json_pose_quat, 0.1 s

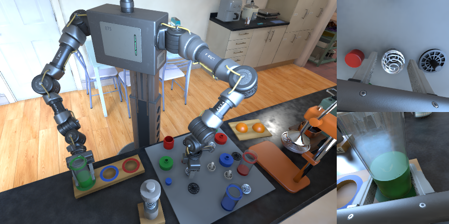R 629 57 40, 66 67 -35, 72 -70 0, 56. L 405 474 34, 0 0 -100, 92 40 0, 56. Base. Camera 945 514 835, -73 -22 -65, -34 94 5
{"right": {"position": [0.629, 0.057, 0.040], "rotation": [0.222, -0.756, -0.318, -0.527], "gripper": 0.056}, "left": {"position": [0.405, 0.474, 0.034], "rotation": [0.000, 0.549, 0.836, -0.002], "gripper": 0.056}, "base": [0.000, 0.000, 0.000]}

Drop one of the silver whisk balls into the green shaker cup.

{"right": {"rotation": [0.221, -0.756, -0.319, -0.527], "gripper": 0.046}, "left": {"rotation": [0.001, 0.549, 0.836, -0.002], "gripper": 0.037}}
